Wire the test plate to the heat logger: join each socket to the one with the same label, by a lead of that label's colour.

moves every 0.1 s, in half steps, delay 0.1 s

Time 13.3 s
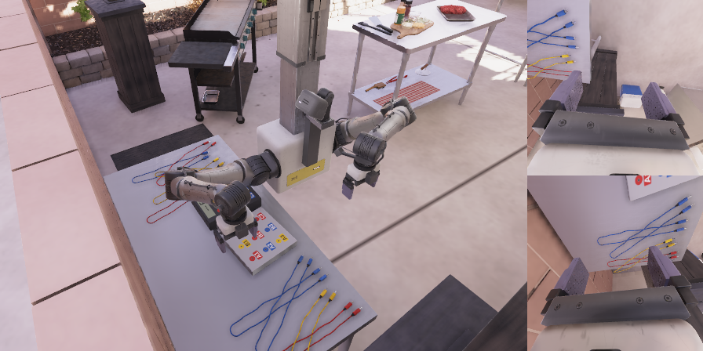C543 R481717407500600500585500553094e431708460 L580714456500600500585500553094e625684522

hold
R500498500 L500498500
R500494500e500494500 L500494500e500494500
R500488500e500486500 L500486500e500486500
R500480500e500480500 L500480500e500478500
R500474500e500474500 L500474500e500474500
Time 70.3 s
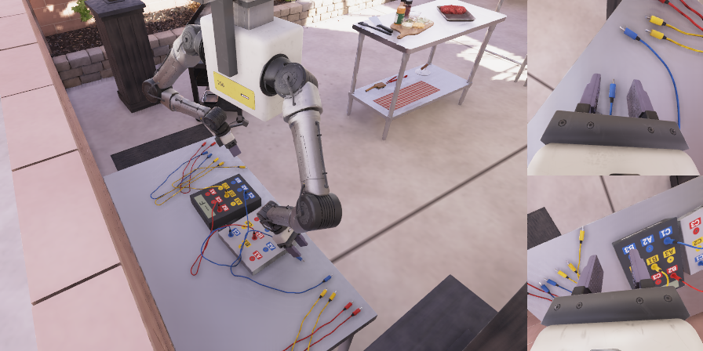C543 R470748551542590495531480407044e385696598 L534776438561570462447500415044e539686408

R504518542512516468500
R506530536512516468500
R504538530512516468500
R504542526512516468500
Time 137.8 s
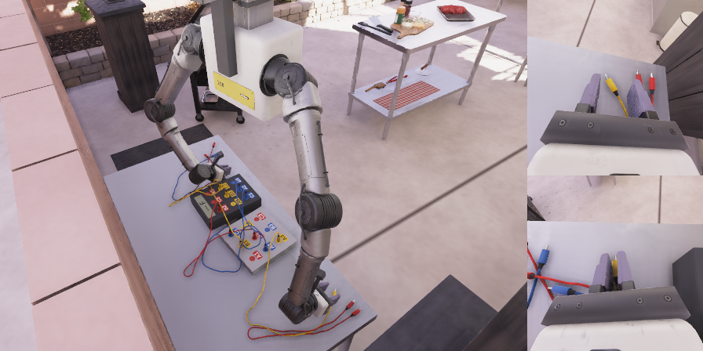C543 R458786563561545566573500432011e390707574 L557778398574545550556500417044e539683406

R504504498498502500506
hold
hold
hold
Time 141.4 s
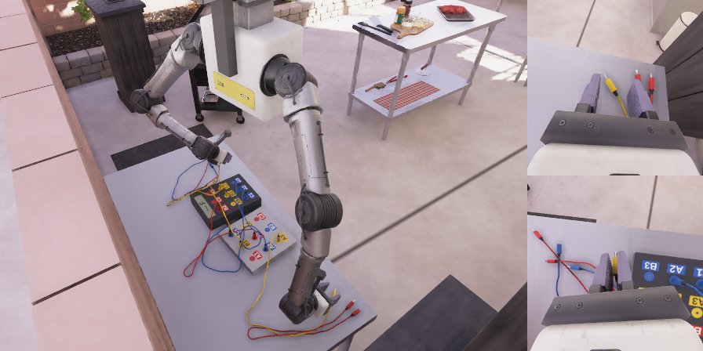C543 R461756550544576548575498434011e378697575 L557778398574545550556500417044e539683406

R521462434472496524500
R523478426472498524500e523520430
R523492418472498524500e529522422
R523500412472496524500e537524420
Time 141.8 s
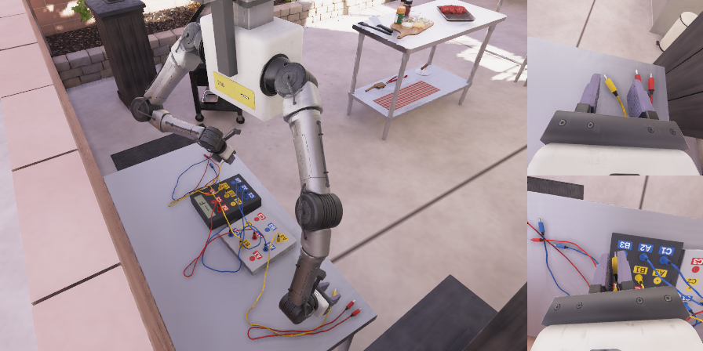C543 R466749532526592528577497437011e383701558 L557778398574545550556500417044e539683406

R525504410472496522500e543522421
R525506408472498522500e545516423
R525504408470498524500e549512423
R525504408470498524500e551508425
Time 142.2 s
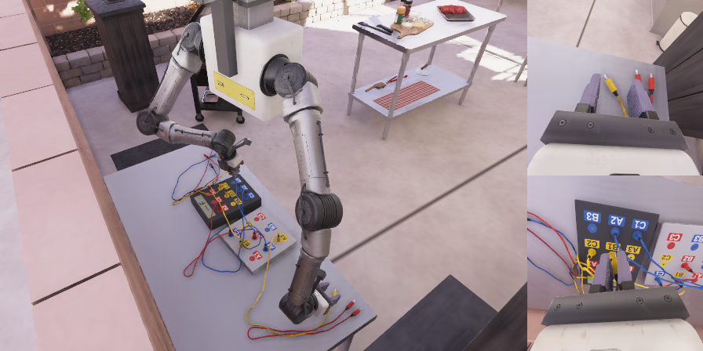C543 R472750512509599507579497439011e393705541 L557778397574545550556500417044e539683406

R525506410470496524500e551504429
R525510410472496524500e551502433
R523516412472498524500e553500439
R523522416472498522500e551498445
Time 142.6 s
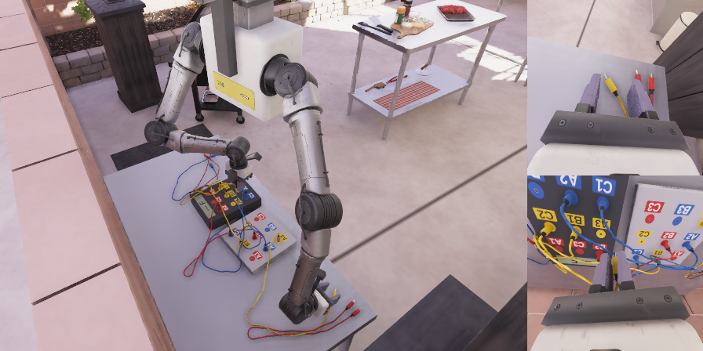C543 R477752494493599488581499441011e401706529 L557778398574545550556500417044e539683406

R519526424474496520500e549496455
R517528434476496518500e544496463
R513524448482498514500
R510518462486498510500
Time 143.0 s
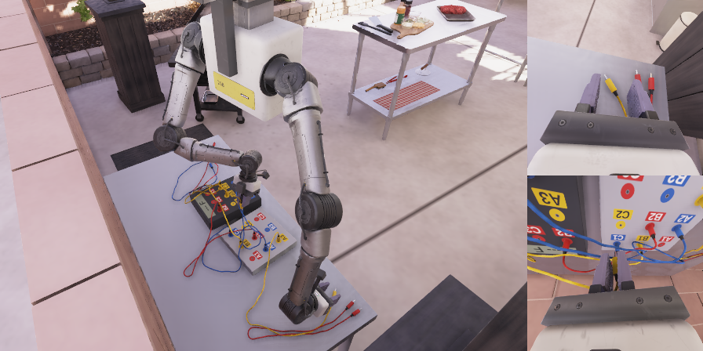C543 R481758477478592468582500443011e414705518 L557778398574545550556500417044e539683406

R506510480492500506500
R502502496498500502500
hold
hold
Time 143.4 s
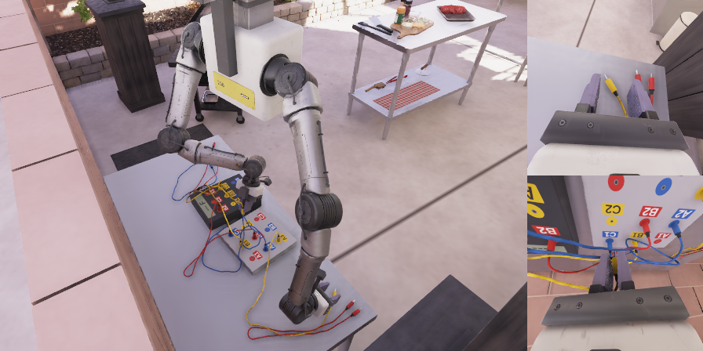C543 R482759475476591465582500443011e416705516 L557778398574545550556500417044e539683406

R514508502 L506504502500500500487
R526518502 L512510506
R524534504 L518514510500498500500
R512548502e520510506 L518514510
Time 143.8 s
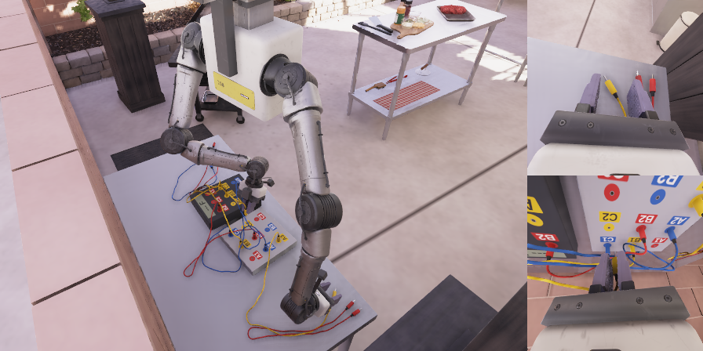C543 R485763475476591465582500443011e420707517 L560780399573545551557500418040e539685407

R504558500e518510506 L514516510500498500500
R500556500e516510508 L514516508500498500500
R492540500 L508518506
R484522498 L502518502
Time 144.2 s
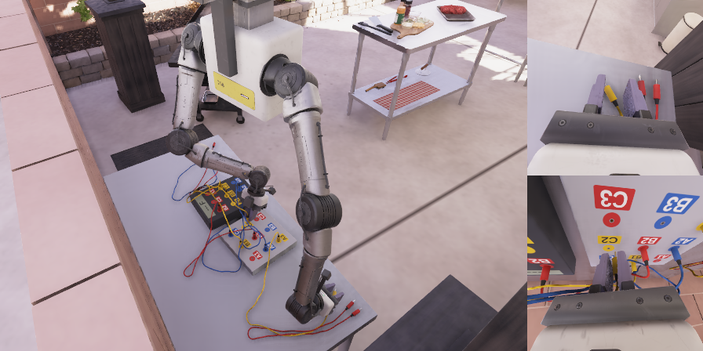C543 R486774475476591465582500443011e423709518 L562783400573545552558500419031e539688409

R478510498 L498516500
R480502496 L500512500
R488498498
hold
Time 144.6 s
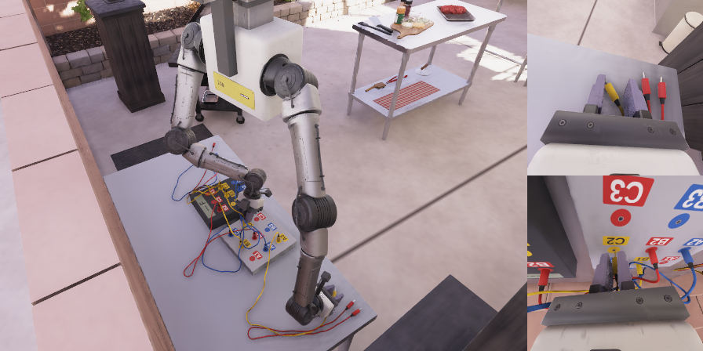C543 R482776475476591465582500443011e421709520 L562786401573545552558500419031e537692413

R500500500
hold
L500502500500500502469
R502502502
hold
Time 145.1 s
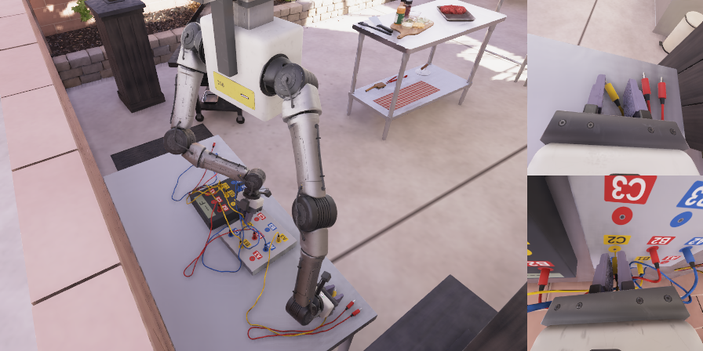C543 R482776475476591465582500443011e420709520 L562786401572545552558500419031e537692413

R500504502 L500502502500500500500
R500508502
R500510502
R500508502
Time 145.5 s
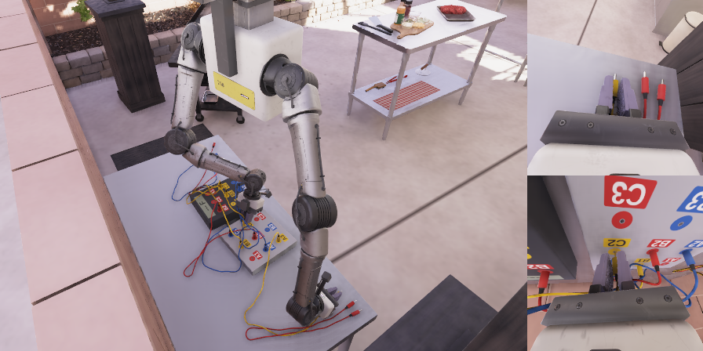C543 R482777475476591465582500443011e421709520 L563786400572545552558500419011e537692413

hold
hold
hold
hold
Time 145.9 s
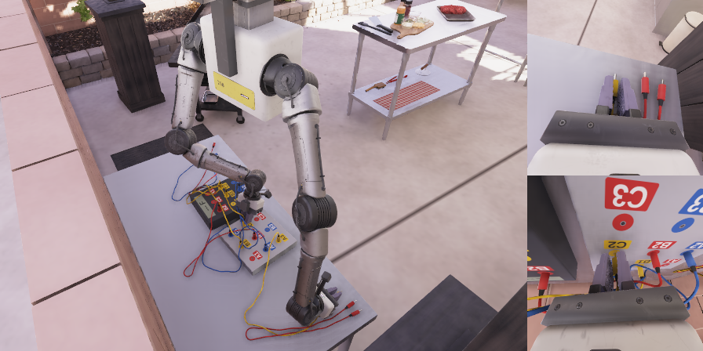C543 R482778475475590465582500443011e421709520 L563786400573545552558500419011e537692413

R502508502
R502514502
R504516504
R504516504
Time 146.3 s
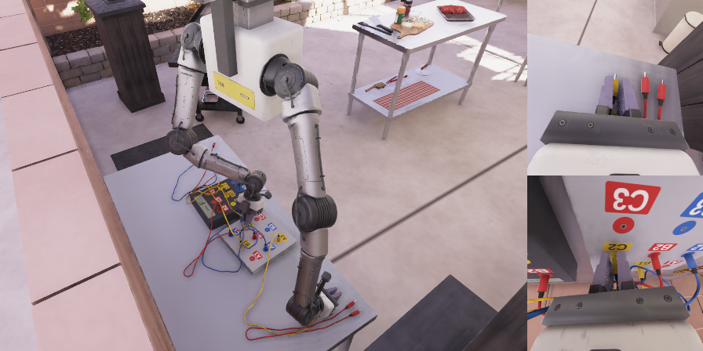C543 R482779475475590465582500443011e422710521 L563786400573545552558500419011e537692413

R504520506
R504526506
R506528506
hold
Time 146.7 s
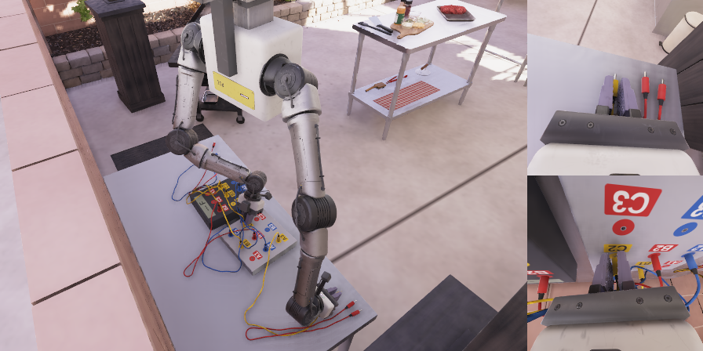C543 R482779475474589463582501443011e423710521 L562786400573545552558500419011e537692413

R502516504e498498496
R500506502e492496494
R500504502
hold
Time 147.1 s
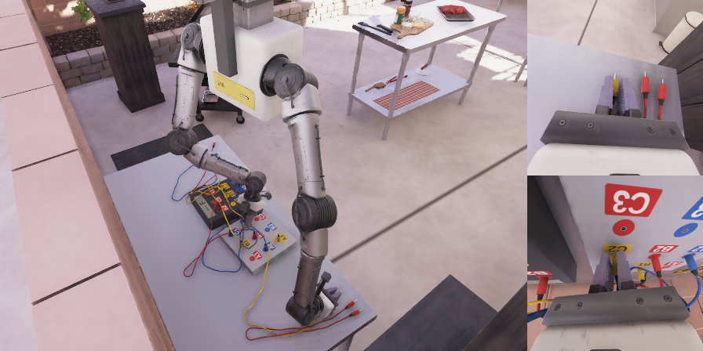C543 R482779475475590465582500443011e422710520 L562786400572545552558500419011e537692413

hold
R502504502502500498511
hold
hold
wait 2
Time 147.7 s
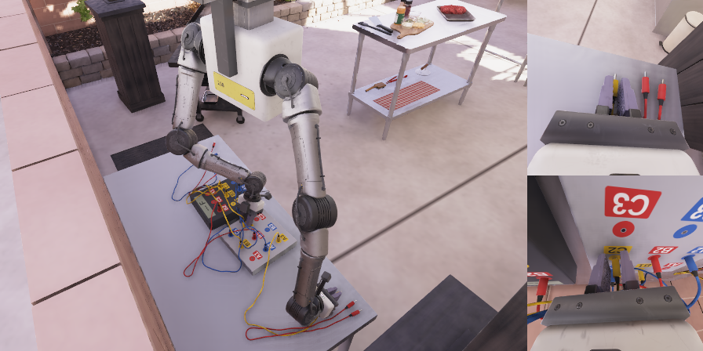C543 R482780475476591465582500443022e422710520 L562786401572545552558500419011e537692413

hold
R498496500504500496500
R498490498514500490500
R498486498522500484500
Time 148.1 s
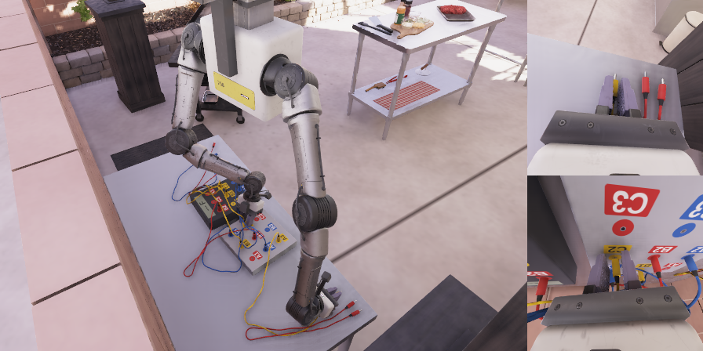C543 R482779475479593470582500443022e421709520 L562786401572545552558500419011e537692413

R498484498528500480500
R498482498528500480500e480486488
R498484498526500482500e484486486
R498488498518500488500
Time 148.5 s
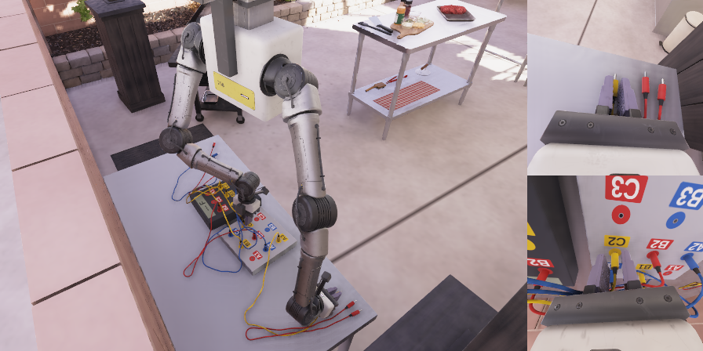C543 R481776474491599487582500443022e417707519 L562786401572545552558500419011e537692413

R498492498508500494500
hold
hold
hold
R498496500500500502497
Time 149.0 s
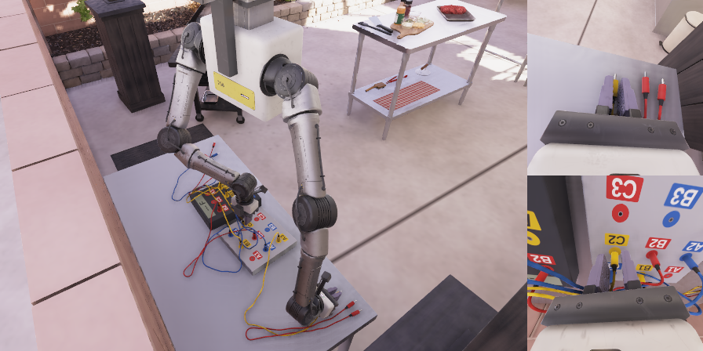C543 R481774474496600494582500443022e416706518 L562786401572545552558500419011e537692413

R496494500500500502478
hold
hold
hold
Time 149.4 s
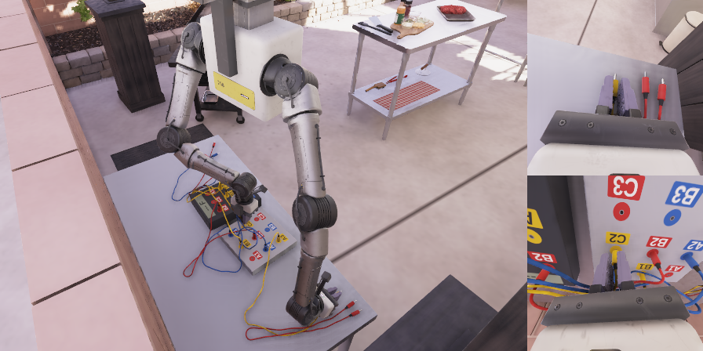C543 R481774474495600494582500443007e416706518 L562786401572545552558500419011e537692413

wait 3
R500502500
R500508500
R500516502
R502524504
R502530506
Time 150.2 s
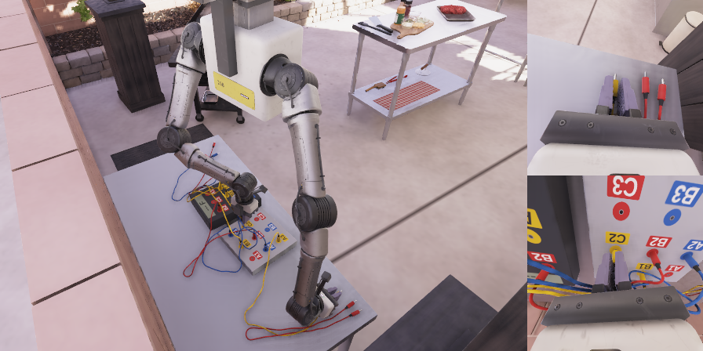C543 R481774474495600493582500443006e416706518 L562786401572545552558500419011e537692413

R502536508
R500540510
R500540510
R500538508
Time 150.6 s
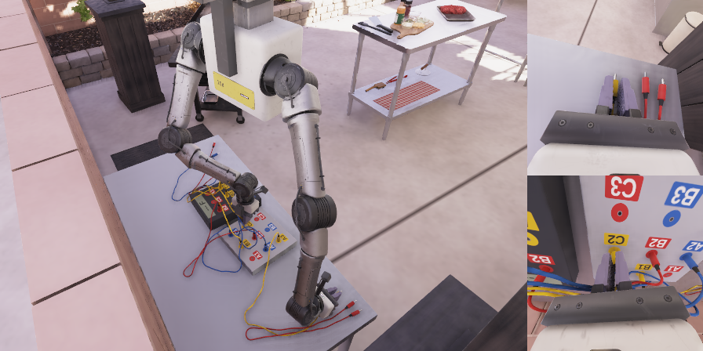C543 R481775474494599492582500443007e417707518 L562786401573545552558500419011e537692413

R498536506
R498528504
R496518504
R496514502
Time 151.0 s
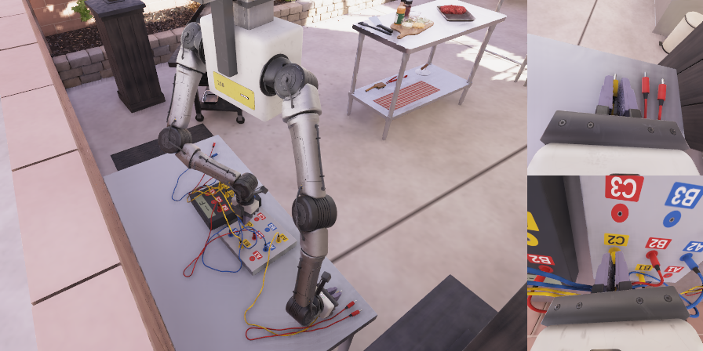C543 R481775474494600492582500443007e417707518 L562786401573545552558500419011e537692413

R496512502
hold
R496510502
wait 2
R496508502
R496506502
R496512504
R498520504
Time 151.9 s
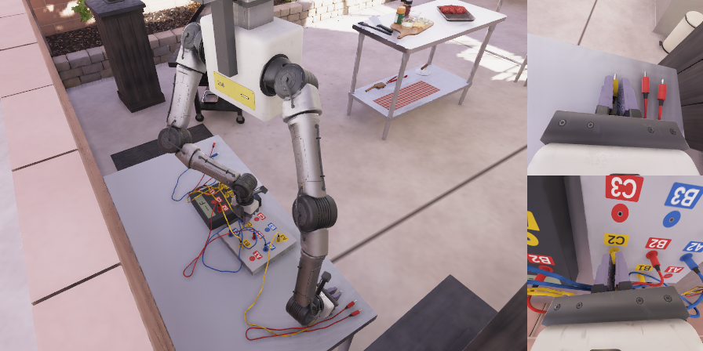C543 R481775474495600493582500443007e417707518 L562786401572545552558500419011e537692413

R500528506
R502536506e508506502
R500538510e508506504
R500542510e506508510
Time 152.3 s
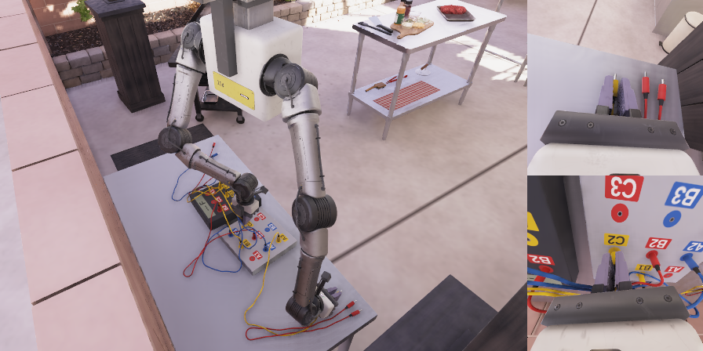C543 R481775474494600492582500443007e417707518 L562786401573545552558500419011e537692413

R498542510
R502500502500500500500 L502500502500500500500
hold
hold
